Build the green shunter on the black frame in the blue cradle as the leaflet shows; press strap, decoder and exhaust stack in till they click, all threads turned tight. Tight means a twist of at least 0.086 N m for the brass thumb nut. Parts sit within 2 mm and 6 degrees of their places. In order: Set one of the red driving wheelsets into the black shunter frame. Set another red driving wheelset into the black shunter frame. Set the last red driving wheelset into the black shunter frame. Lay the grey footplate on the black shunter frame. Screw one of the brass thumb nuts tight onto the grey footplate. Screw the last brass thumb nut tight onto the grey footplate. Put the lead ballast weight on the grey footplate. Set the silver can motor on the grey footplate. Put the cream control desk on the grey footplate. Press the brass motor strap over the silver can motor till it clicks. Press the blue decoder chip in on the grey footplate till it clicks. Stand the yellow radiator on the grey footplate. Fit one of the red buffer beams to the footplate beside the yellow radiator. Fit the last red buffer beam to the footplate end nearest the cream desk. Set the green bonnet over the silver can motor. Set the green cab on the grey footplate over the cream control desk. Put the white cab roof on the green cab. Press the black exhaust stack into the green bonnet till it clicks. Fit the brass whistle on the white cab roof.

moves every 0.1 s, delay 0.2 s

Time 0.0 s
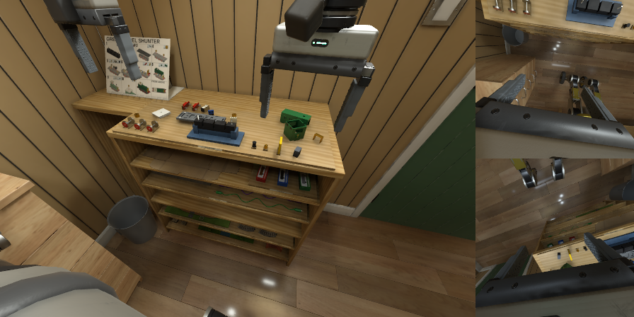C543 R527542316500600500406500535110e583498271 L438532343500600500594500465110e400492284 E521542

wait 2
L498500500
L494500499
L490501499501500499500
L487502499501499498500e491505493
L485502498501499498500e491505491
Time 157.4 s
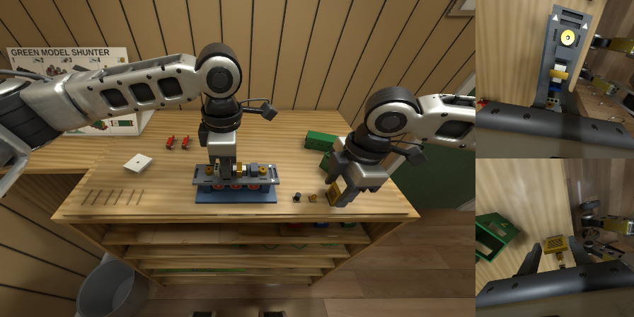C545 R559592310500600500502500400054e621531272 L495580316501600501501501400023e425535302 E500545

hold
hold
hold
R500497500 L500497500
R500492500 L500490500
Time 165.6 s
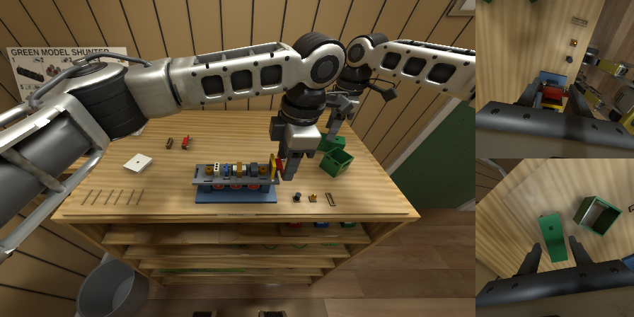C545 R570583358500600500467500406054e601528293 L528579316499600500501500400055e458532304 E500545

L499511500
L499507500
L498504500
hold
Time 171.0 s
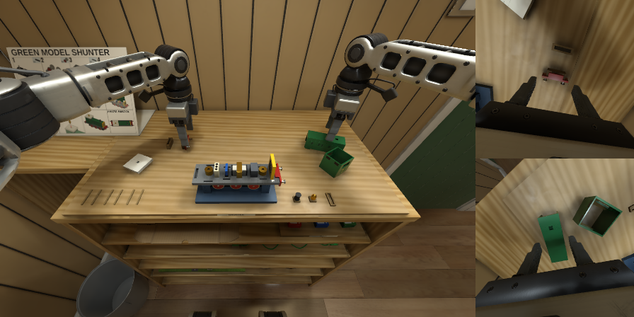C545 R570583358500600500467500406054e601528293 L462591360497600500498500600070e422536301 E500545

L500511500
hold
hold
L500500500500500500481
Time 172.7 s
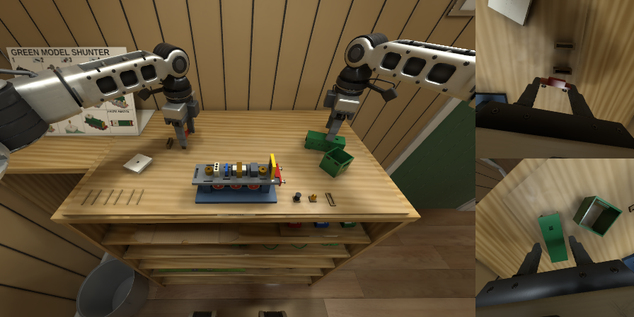C545 R570583358500600500467500406054e601528293 L463586354497600501532500595055e417533298 E500545

L505492479499551500500e490495495
L506493479499551500500e492495496
L506493479499551500500e491497495
L505493480499551500500e493497496
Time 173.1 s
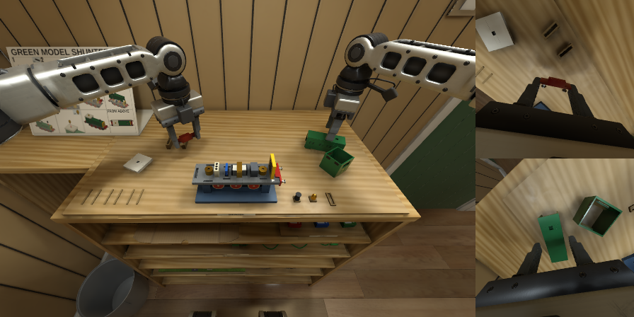C545 R570583358500600500467500406054e601528293 L466582344499600502589500546055e411531296 E500545

L505493480499551500500
L505495479499551500500
L505495479499552500500
L506496478499552500500
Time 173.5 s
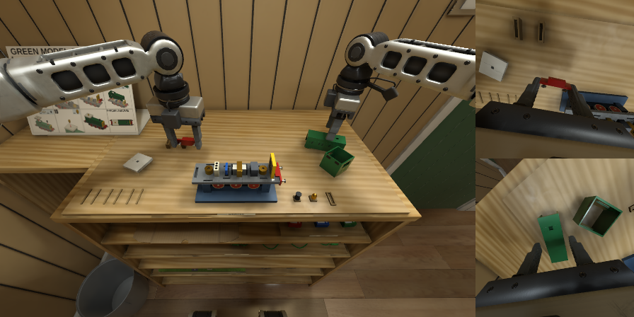C545 R570583358500600500467500406054e601527293 L468579335500600501596500471055e408530294 E500545

L506496477499551500500e495497497
L506497475500549500500e495497497
L506498475500546500500e497500498
L505500478500536501500e499499499
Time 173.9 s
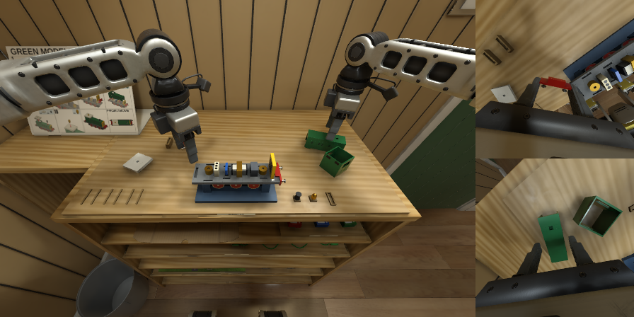C545 R570584358500600500467500406054e601527293 L471578325501600500548500412055e406531293 E500545

L504501483500523501500
L503501489499512500500
L502501494
hold
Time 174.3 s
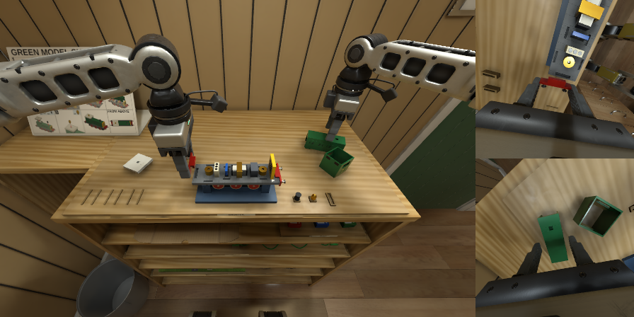C545 R570583358500600500467500406054e601528293 L473578316500600500503500400055e405530292 E500545

L500500499
hold
hold
hold
R499504501 L500505499
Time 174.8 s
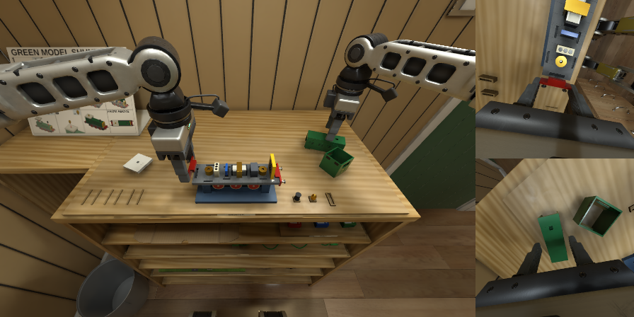C545 R570583358500600500467500406054e601528293 L473578315500600500501500400055e405530292 E500545

R498509502501499501500 L500510499500500499500
R498516501 L500511499
R500520500500500500500 L500510500
R500518500 L500508500
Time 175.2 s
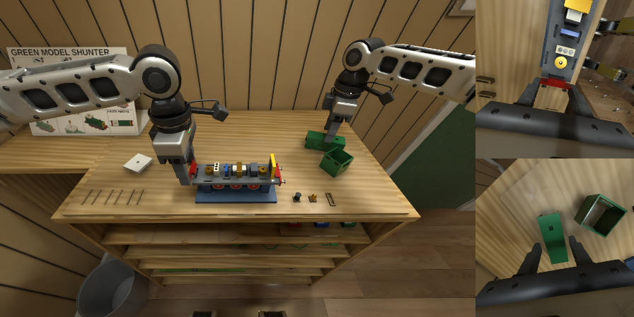C545 R569587358500600501468501405054e601529293 L473581315501600499501499400055e405532292 E500545

R500512501 L501506500
R500505500
L501501500
hold
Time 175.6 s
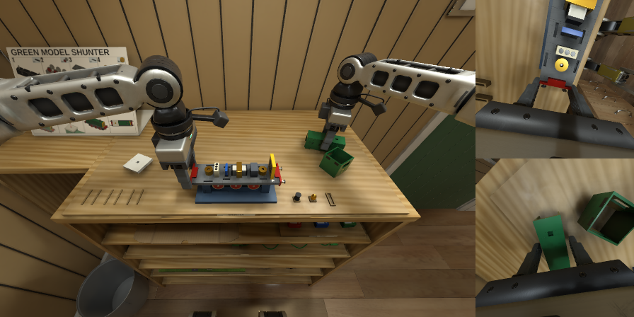C545 R569593358500600500468500405054e601532293 L474584315501600500501500400055e405534292 E500545

R500500500 L501500500
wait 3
R500500500500500500482 L501500500500500500510
L501500500500500500506
hold
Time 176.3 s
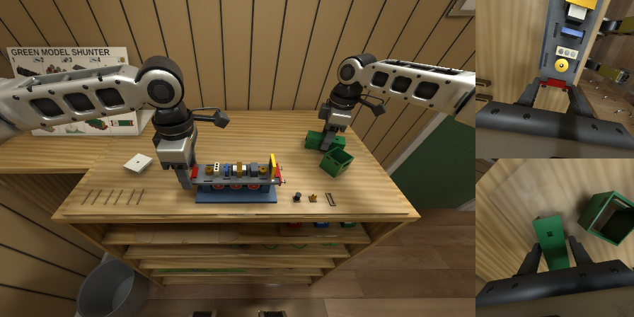C545 R569593358500600501468500405054e601532293 L474584315501600500501500400057e405534292 E500545

hold
R500496500 L500496500
R499489499500500500496 L500489500
R493476496500499500500 L498485501
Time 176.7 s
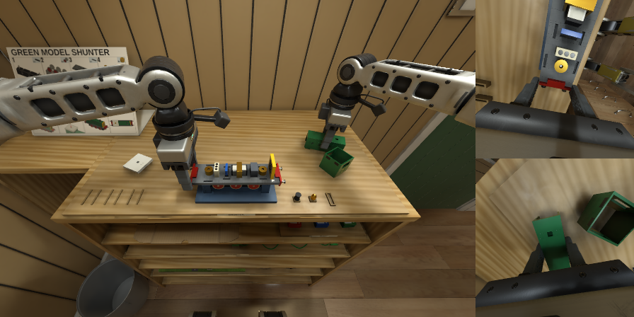C545 R569593358500600500468500405040e601532293 L474584315501600500501500400061e405533292 E500545

R484463490500497500500 L494484503500499500500
R474458483500495500500e501479497 L482491508500492500500
R464460476500494500500e498478499 L468500515500481500500
R456465472499492500500 L457509522500469500500
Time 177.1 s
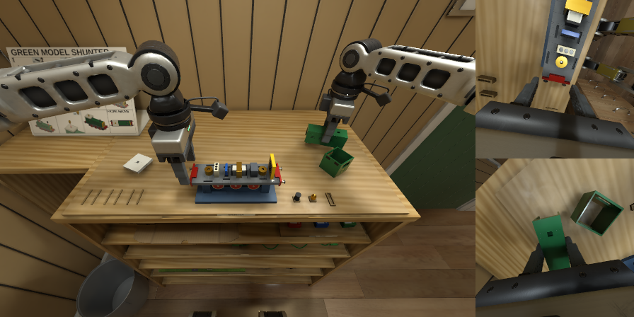C545 R565581355500600501471501404040e601526292 L472578316501600500503500400061e403531291 E500545

R451472469499491500500 L450516525500459500500
R449479467499491500500 L447520526500454501500
R448484467499491500500e483488508 L447521526500453501500
R448488466500491500500e480488509 L451520524500459501500
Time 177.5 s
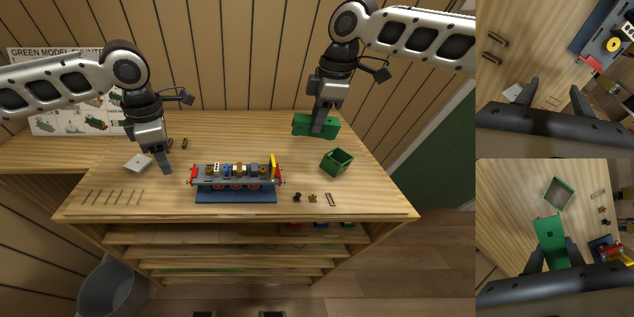C545 R545567342500600501482501402040e597519294 L452582326501600500552499415061e393534282 E500545

R447491465500491500500e475490511 L457517521501468501500
R448495467499492501500e471493512 L468512516501479500500
R451499469499494501500e468494512 L481506510500490500500
R459501474500496500500 L491502505
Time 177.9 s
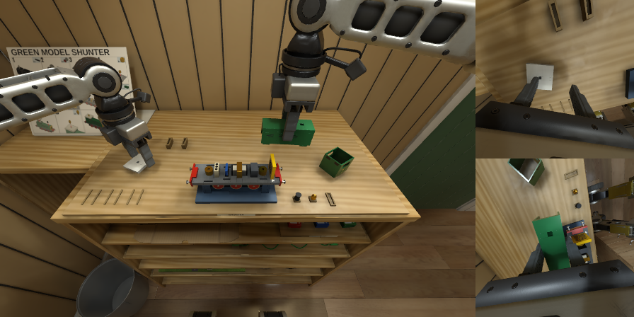C545 R523562327501600501496501400040e586515298 L432590335500600500590500456061e389537277 E500545

R472501481500497500500
R483501489
R491501495
R496501498
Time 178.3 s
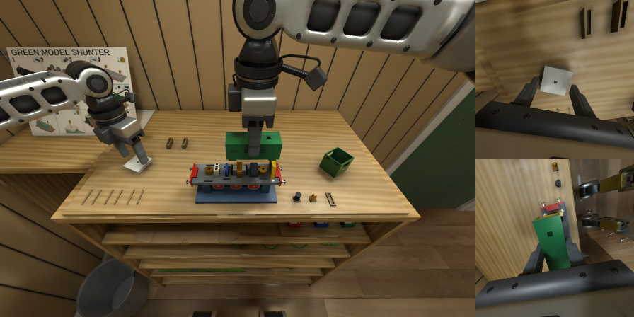C545 R507562317501600500502500400040e577513302 L428591337500600500592500460061e389537277 E500545

hold
hold
hold
hold
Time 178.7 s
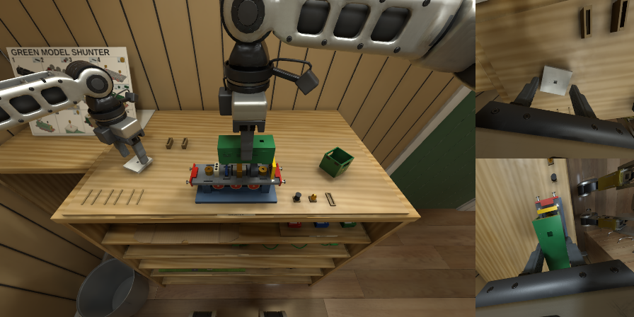C545 R505563316500600500502500400040e576514302 L429591337500600500592500460061e389537277 E500545

hold
R501504499
R501510498500500501500
R501515498
R500517499
R500518499
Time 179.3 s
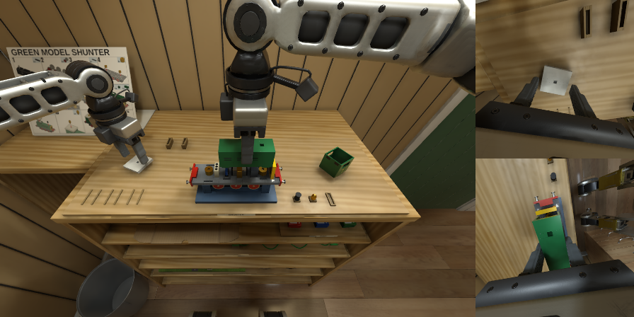C545 R506567315500600500502500400040e577516302 L429591337500600500592500460061e389537277 E500545

R500517499
R500514500
R500516500
R501516500
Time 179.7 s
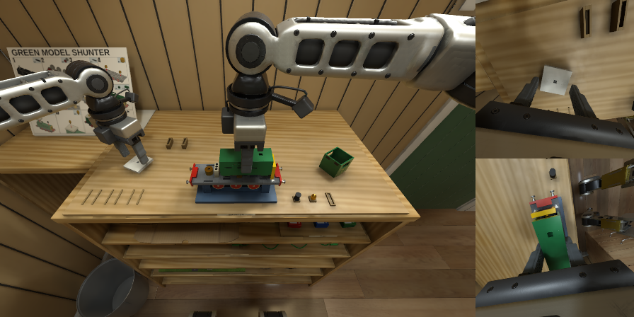C545 R505572315499600501502502400040e577519303 L429591337500600500592500460061e389537277 E500545

R501514500498500499506e499504501
Re500501500
R501509499
R501507499499500499505
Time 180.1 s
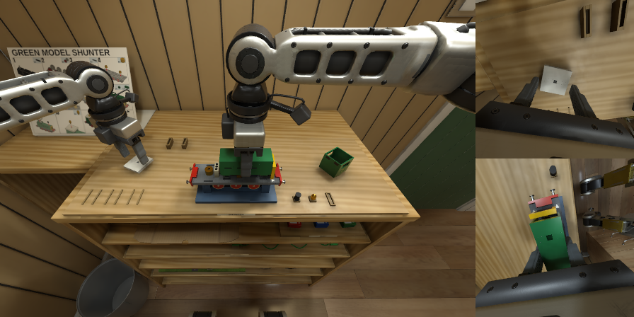C545 R506575315499600501502501400040e577519303 L429591337500600500592500460061e389537277 E500545

hold
hold
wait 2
R501501499
R501493499
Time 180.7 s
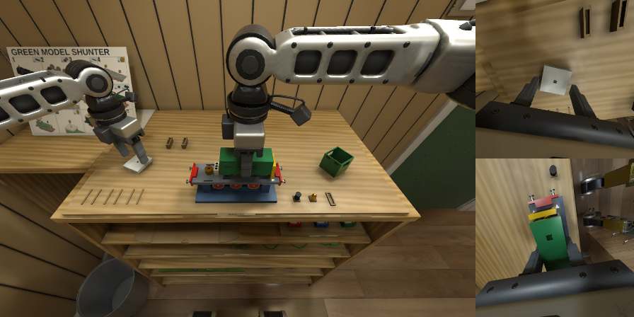C545 R506574315499600502502502400040e577519303 L429591337500600500592500460061e389537277 E500545

R500480500
R499470500
R500474500
R500482500
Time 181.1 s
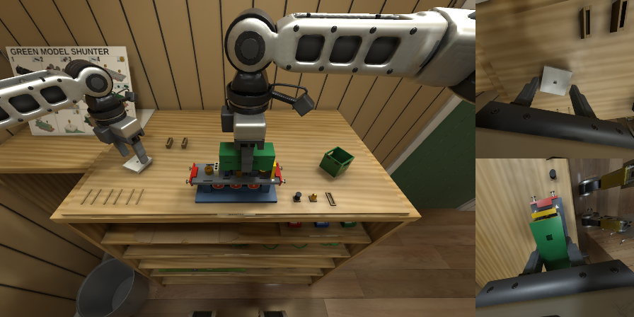C545 R506567315500600500502500400040e577515302 L429591337500600500592500460061e389536277 E500545

R500490500
hold
hold
hold
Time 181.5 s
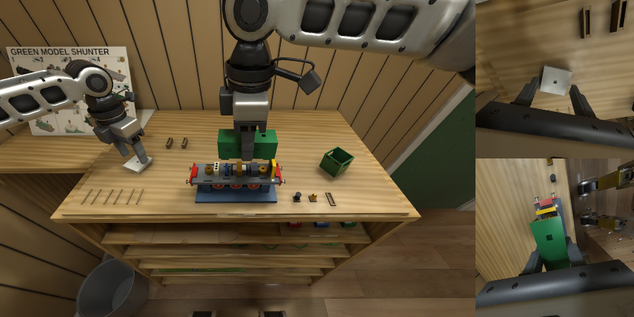C545 R506562315500600501502501400040e577513301 L429591337500600500592500460061e389536277 E500545

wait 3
R500507499499499500500
R500514499499499499500
R500518500
R500520499
R500521499e500507502
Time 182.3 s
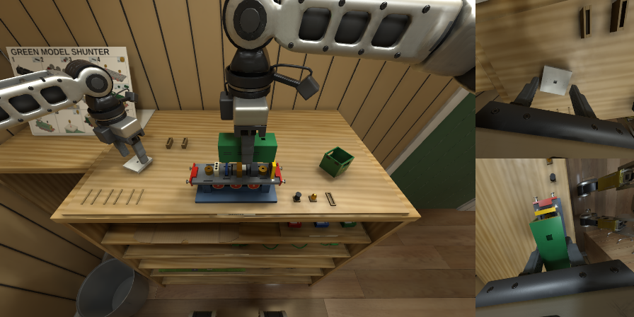C545 R506566315501600500503500400040e576516302 L429591337500600500592500460061e389536277 E500545

R500521500
R500518500
R500516500
R501518499
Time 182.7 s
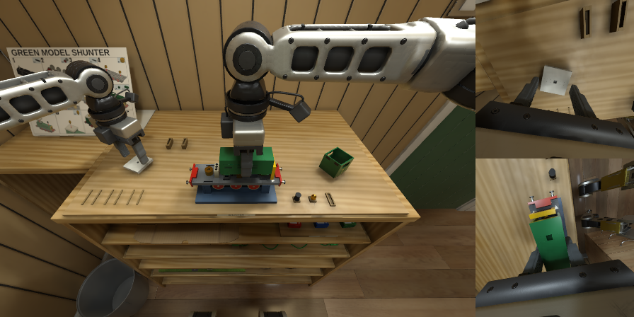C545 R506575315501600500502500400040e576519303 L429592337500600500592500460061e389537277 E500545

R502517499
R502514499497500499500
hold
hold
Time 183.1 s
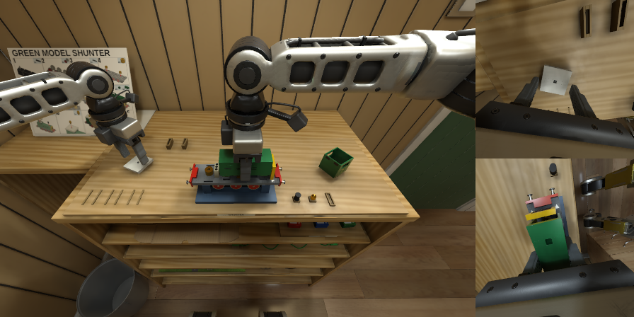C545 R505578315500600502503502400040e577521303 L429592337500600500592500460061e389537277 E500545

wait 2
R501503499
R501495499
R501482499
R500470499
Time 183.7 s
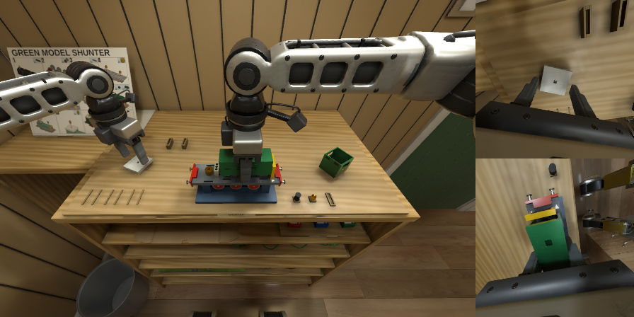C545 R506578315501600499502499400040e576521303 L429592337500600500592500460061e389537277 E500545

R500473500
R500482501
R500491500 L500501500
R500496500
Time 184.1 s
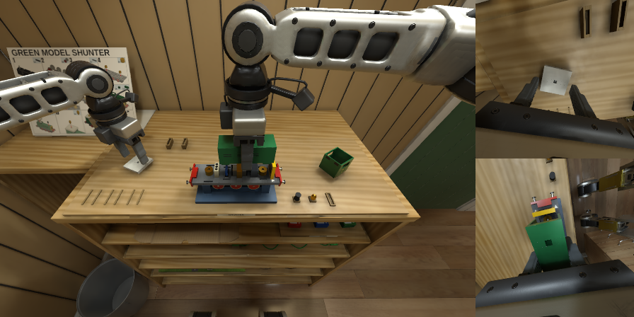C545 R506567315501600499502499400040e576516302 L429591337500600500592500460061e389537277 E500545

hold
hold
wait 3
R506497503e504494497
R513495509e510496496
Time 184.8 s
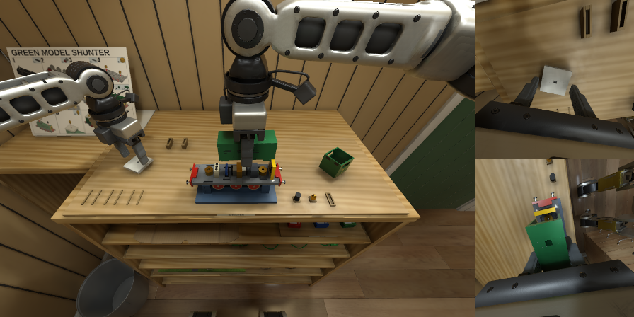C545 R506566315501600499503499400040e576516302 L429592337500600500592500460061e389537277 E500545

R526497518500501500500e520502494
R539501526500502500500e527506492
R547504531500504500500e532507489
R551507533501507500500e530508488
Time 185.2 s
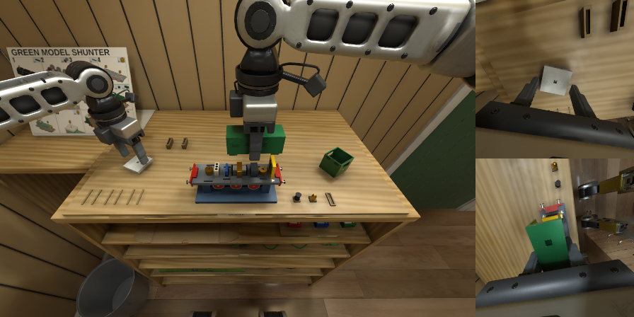C545 R514565320501600499502499400040e584516300 L429591337500600500592500460061e389537277 E500545

R552511534501510500500e527510488
R551513534500512500500e523511489
R550516534500512500500e518510491
R549520534501511500500e514512493
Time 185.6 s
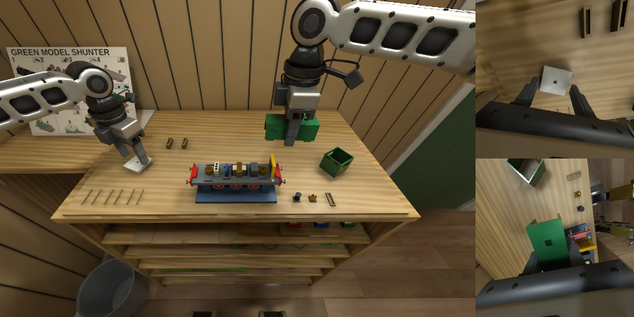C545 R536569335500600499490499401040e596520295 L429591337500600500592500460061e389536277 E500545

R548524532501511500500e510512495
R546529530501510500500
R539534527501507500500
R531538522501504500500
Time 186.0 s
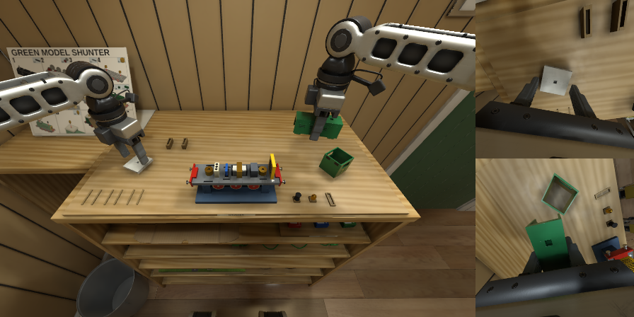C545 R557578350500600500473499404040e601526292 L429591337500600500592500460061e389537277 E500545

R519533513
R508525506
R501515502
R499507501
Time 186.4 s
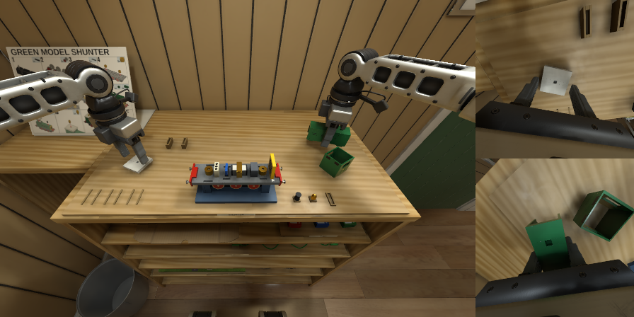C545 R569593358499600500467500405040e601533293 L429591337500600500592500460061e389537277 E500545

hold
R500500500
R500500500
hold
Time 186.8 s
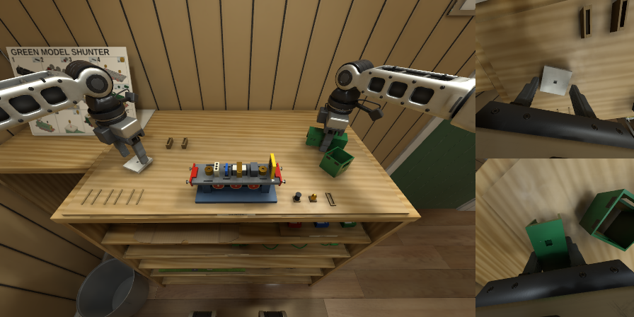C545 R569596358499600500468500405040e600534293 L429591337500600500592500460061e389537277 E500545

hold
R499501500
R499503500499500500500
R500504500
R500503500
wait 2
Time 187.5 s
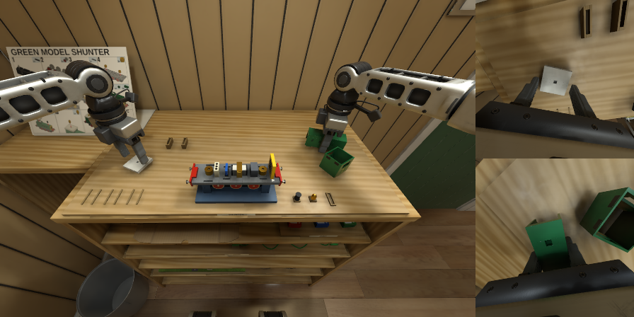C545 R569598358499600499468499405040e600534294 L429591337500600500592500460061e389537277 E500545

hold
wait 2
R500500500500500500514
hold
hold
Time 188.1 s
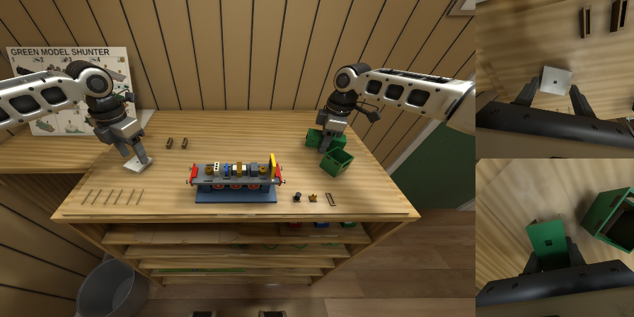C545 R569598358499600500468499405054e600534294 L429591337500600500592500460061e389537277 E500545

R500500500
R500497500
R500492500
R500484500
R500475500e501485498
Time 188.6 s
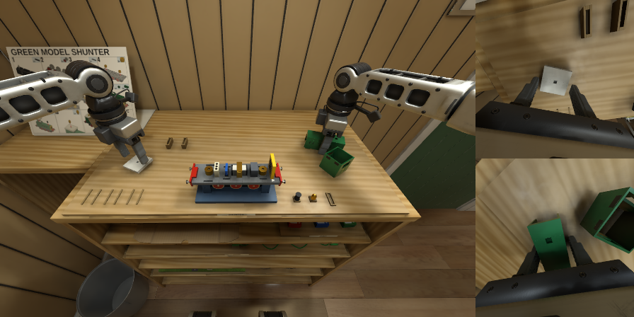C545 R569597358499600500468499405054e600534294 L429591337500600500592500460061e389537277 E500545

R500471500 Le499496499
R500471500
R500478500
R500488500501500499500
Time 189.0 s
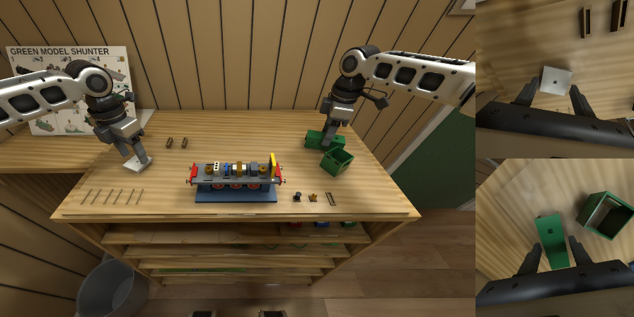C545 R569586358500600500468500405054e600527293 L429591337500600500592500460061e389535277 E500545

R500495500
R501498500
hold
hold
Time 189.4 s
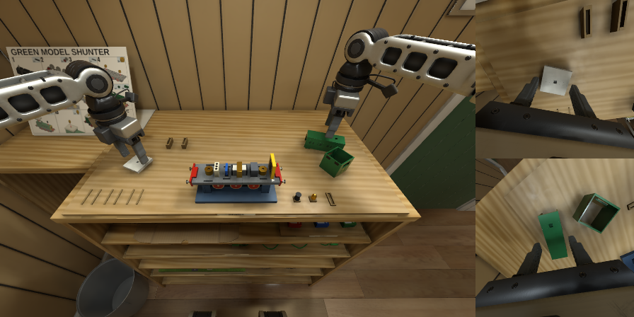C545 R569581358500600501468501405054e600526293 L429591337500600500592500460061e389536277 E500545

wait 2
R500503500
R501506499500499500500
R501506499
R501504500
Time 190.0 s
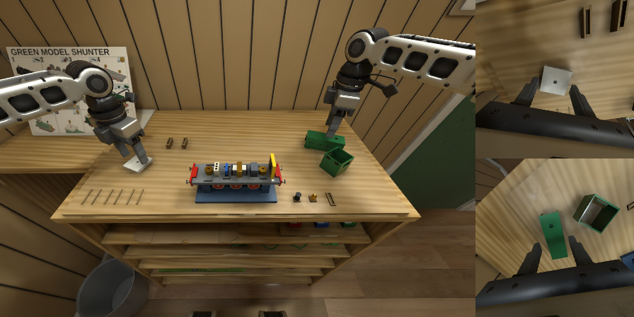C545 R569582358500600501468501405054e601527293 L429591337500600500592500460061e389536277 E500545

hold
hold
hold
hold
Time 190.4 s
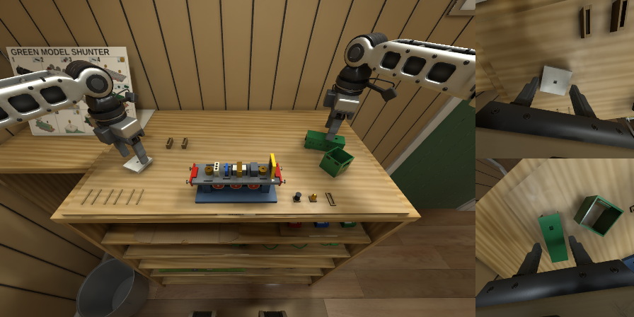C545 R570583358500600501469501405054e601527293 L429591337500600500592500460061e389536277 E500545

hold
R498504500
R497509501499499500500
R498516501
R500521500
R501518500
R501512500
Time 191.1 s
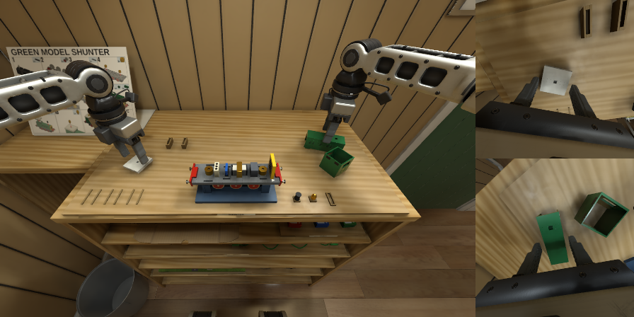C545 R569588359500600500469500405054e600530294 L429591337500600500592500460061e389536277 E500545

R500505500
hold
R500500500
hold
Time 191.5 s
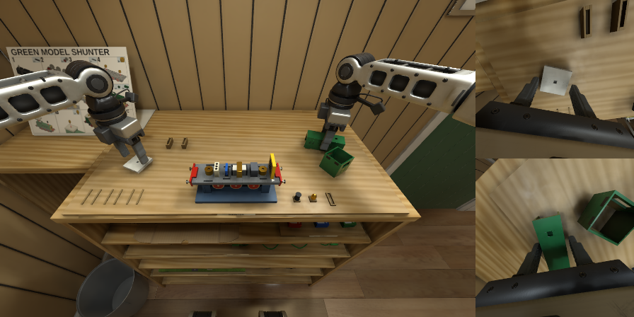C545 R569593359500600500469500405054e600532294 L429591337500600500592500460061e389536277 E500545

R500500500500500500482
hold
hold
hold
R500499500
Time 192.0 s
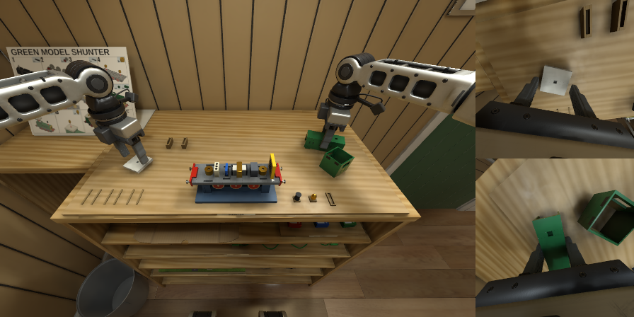C545 R569593359500600500469500405040e600532294 L429591337500600500592500460061e389536277 E500545

R499492500
R497483498
R489470492500499500500
R480459487500497500500
R469457480500494500500e500478497
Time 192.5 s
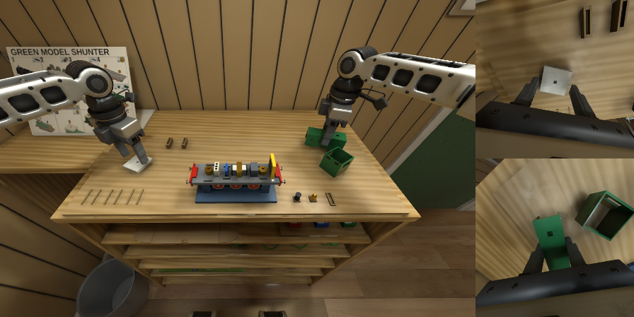C545 R567586357500600500470500405040e600529293 L429591337500600500592500460061e389536277 E500545

R460462473500492500500
R454469469500492500500
R451475467499492501500
R449481466499491501500
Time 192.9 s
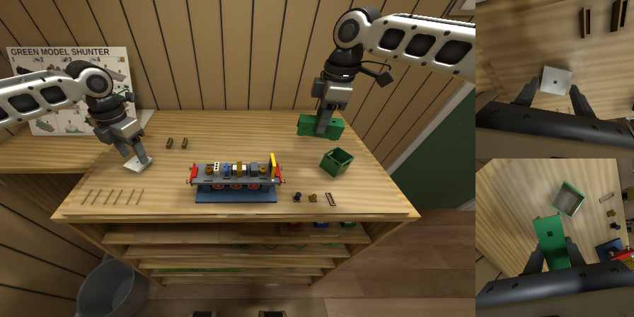C545 R551569346500600501480501402040e599521293 L429591337500600500592500460061e389536277 E500545

R447486465500491500500e481488509
R447490465500491500500e477487510
R447493465499492500500e474490511
R450497467499493501500e471494512
